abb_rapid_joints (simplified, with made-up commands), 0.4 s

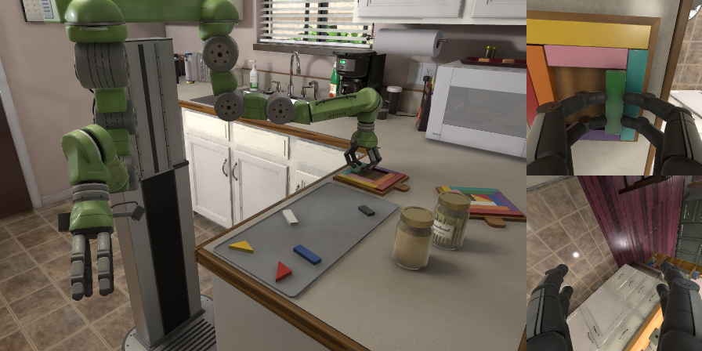R joints 35 -24 56 96 36 -110 27, 468 -462 1090, 51 -35 -79, 72 -32 61, 126, tips 18 -74 147, 18 74 147, -18 74 147, -18 -74 147. L joints 43 7 66 28 44 -125 -1, 446 540 987, 0 0 -100, -100 3 0, 18, tips 18 18 131, 18 -17 131, -18 -17 131, -18 17 132. Torso joints 815. Base. Camera 1008 -638 1517, -61 68 -41, 75 66 0
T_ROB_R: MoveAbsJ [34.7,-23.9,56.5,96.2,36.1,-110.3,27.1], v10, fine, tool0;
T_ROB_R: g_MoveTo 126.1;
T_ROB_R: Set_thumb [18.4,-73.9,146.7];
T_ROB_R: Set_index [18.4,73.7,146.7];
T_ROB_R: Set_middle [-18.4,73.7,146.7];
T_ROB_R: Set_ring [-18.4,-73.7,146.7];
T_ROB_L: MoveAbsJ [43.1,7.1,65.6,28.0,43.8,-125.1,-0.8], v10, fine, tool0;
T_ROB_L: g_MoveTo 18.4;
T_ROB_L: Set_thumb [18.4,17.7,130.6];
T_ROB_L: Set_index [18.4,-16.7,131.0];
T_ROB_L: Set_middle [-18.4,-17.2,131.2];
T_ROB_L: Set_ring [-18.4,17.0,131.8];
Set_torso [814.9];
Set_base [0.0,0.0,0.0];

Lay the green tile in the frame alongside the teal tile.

T_ROB_R: Set_index [18.4,73.6,146.7];
T_ROB_R: Set_middle [-18.4,73.6,146.7];
T_ROB_R: Set_ring [-18.4,-73.6,146.7];
T_ROB_L: MoveAbsJ [43.2,6.9,64.9,28.4,43.2,-124.2,-1.4], v20, fine, tool0;
T_ROB_L: g_MoveTo 3.7;
T_ROB_L: Set_thumb [18.4,12.1,127.4];
T_ROB_L: Set_index [18.4,-5.4,125.5];
T_ROB_L: Set_middle [-18.4,-6.0,125.6];
T_ROB_L: Set_ring [-18.4,4.3,125.4];
Set_base [0.2,-0.2,0.0];
